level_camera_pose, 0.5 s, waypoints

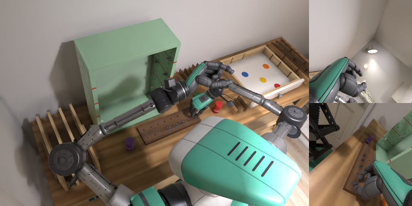R 326 1076 698, -5 100 -3, -90 -6 -42, 10, tips 15 29 125, 15 65 126, 6 43 74, -10 41 66, -21 39 60. L 285 551 504, 97 -11 -20, -16 29 -94, 9, tips 15 -30 124, 15 -65 125, 7 -43 74, -10 -40 66, -22 -39 59. Base. Camera 1126, 8 81 57, 99 -10 0
R582769424495600497410494458010t500500500i500500500m500500500r500500500l500500500 L571638376597489480484529406009t500500500i500500500m500500500r500500500l500500500 B500500500

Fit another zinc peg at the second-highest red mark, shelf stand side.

R582771424495600497410494458010t500501500i500499500 L571638376597489480484530406009
